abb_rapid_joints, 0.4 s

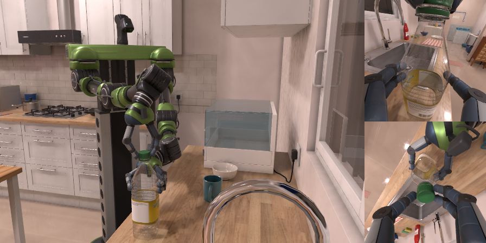R joints -5 78 33 -42 -98 -90, 845 -232 275, 24 0 -97, 1 100 0, 32, tips 0 -25 145, 12 24 147, -12 23 147. L joints -25 54 35 75 -48 19, 842 -230 162, 83 -50 -25, -51 -86 0, 73, tips 0 45 145, 12 -45 146, -12 -46 146. Torso joints 616. Camera 1657 -572 558, -84 49 -21, 51 86 0
T_ROB_R: MoveAbsJ [-5.0,78.1,32.9,-41.7,-98.5,-90.3], vmax, fine, tool0;
T_ROB_R: g_MoveTo 31.9;
T_ROB_R: Set_thumb [0.0,-25.2,145.4];
T_ROB_R: Set_index [11.5,24.4,146.8];
T_ROB_R: Set_middle [-11.5,23.2,146.7];
T_ROB_L: MoveAbsJ [-24.6,54.4,35.4,75.3,-48.0,19.3], vmax, fine, tool0;
T_ROB_L: g_MoveTo 73.2;
T_ROB_L: Set_thumb [0.0,45.0,144.9];
T_ROB_L: Set_index [11.5,-45.0,146.5];
T_ROB_L: Set_middle [-11.5,-45.6,146.4];
Set_torso [615.9];

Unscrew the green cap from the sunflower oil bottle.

T_ROB_R: MoveAbsJ [-2.0,69.5,51.4,-29.0,-89.2,-120.0], vmax, fine, tool0;
T_ROB_R: g_MoveTo 12.8;
T_ROB_R: Set_thumb [0.0,-9.3,139.9];
T_ROB_R: Set_index [11.5,11.3,142.7];
T_ROB_R: Set_middle [-11.5,9.6,142.7];
T_ROB_L: g_MoveTo 58.6;
T_ROB_L: Set_thumb [0.0,16.3,139.3];
T_ROB_L: Set_index [11.5,-20.2,143.5];
T_ROB_L: Set_middle [-11.5,-20.6,143.5];
